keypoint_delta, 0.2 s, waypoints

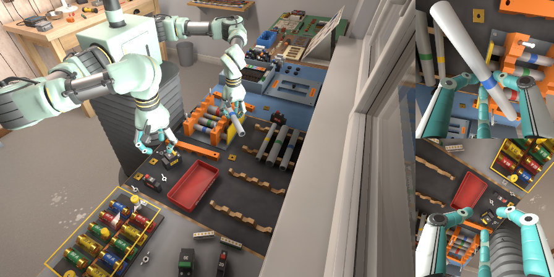R -161 482 463, 0 100 0, -88 0 48, 50, tips 0 -33 147, 28 16 147, -29 17 147. L 91 604 752, 6 100 -1, -97 6 -23, 25, tips 0 25 147, 14 -11 145, -14 -11 144. Base. Camera 1492, -3 70 71, 100 4 0

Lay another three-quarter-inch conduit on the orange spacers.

R500500500504499498497499502t500499501i500500500 L445495516511499497473502510t500486495i495509496m505508496 B500500500
